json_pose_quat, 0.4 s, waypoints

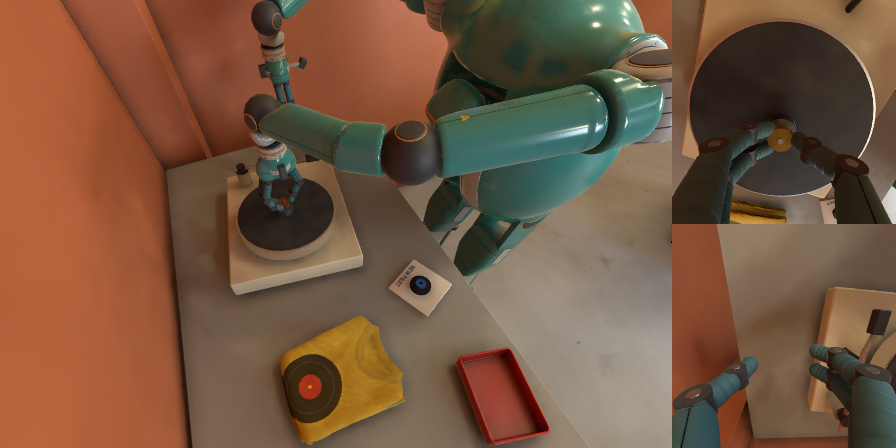R 421 -401 923, -1 -1 -100, 0 100 -1, 56, tips 0 -37 146, 12 36 147, -12 36 147. L 517 -92 871, 0 0 -100, -98 -18 0, 15, tips 0 15 145, 12 -17 146, -12 -18 146. Base. Camera 573 471 1447, -19 -60 -78, -93 37 -5
{"right": {"position": [0.421, -0.401, 0.923], "rotation": [0.004, 0.001, -1.000, 0.005], "gripper": 0.056, "thumb": [0.000, -0.037, 0.146], "index": [0.012, 0.036, 0.147], "middle": [-0.012, 0.036, 0.147]}, "left": {"position": [0.517, -0.092, 0.871], "rotation": [0.002, -0.767, 0.642, -0.001], "gripper": 0.015, "thumb": [0.000, 0.015, 0.145], "index": [0.012, -0.017, 0.146], "middle": [-0.012, -0.018, 0.146]}, "base": [0.000, 0.000, 0.000]}

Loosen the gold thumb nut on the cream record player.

{"right": {"position": [0.421, -0.400, 0.922], "rotation": [-0.001, 0.000, -1.000, 0.000]}, "left": {"position": [0.520, -0.095, 0.873], "rotation": [-0.002, -0.974, 0.228, -0.002], "gripper": 0.001, "thumb": [0.000, -0.023, 0.119], "index": [0.012, 0.013, 0.130], "middle": [-0.012, 0.013, 0.130]}, "base": [-0.001, -0.001, 0.000]}
